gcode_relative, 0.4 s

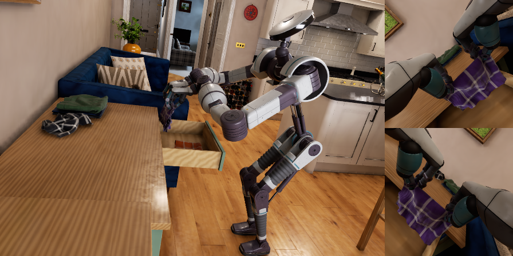R 700 -248 929, 35 1 -94, 90 27 34, 0, tips 20 44 153, 31 61 155, 5 62 153. L 697 -109 929, 34 0 -94, -91 26 -33, 0, tips 21 -44 154, 31 -63 155, 3 -61 154. Base. Camera 919 1531 1436, -21 -91 -35, -97 16 15

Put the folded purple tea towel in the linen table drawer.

T1 G91 G1 X8.3 Y0.3 Z-48.4 A0.0 B-5.4 C0.0 S0.0
T2 G91 G1 X7.6 Y-0.1 Z-48.0 A0.1 B-5.2 C0.1 S0.0
